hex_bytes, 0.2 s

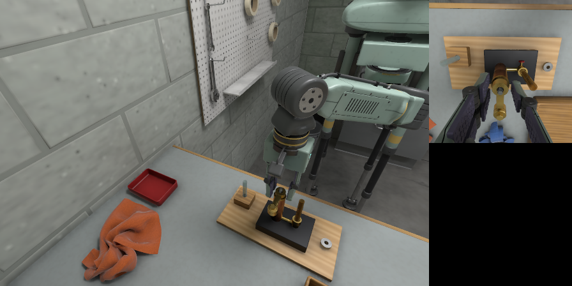R 127 409 340, 0 100 0, 85 0 -53, 32. Base. Camera 559, -4 61 79, 100 7 0

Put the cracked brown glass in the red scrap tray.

7FF800719800800800BAE800800800
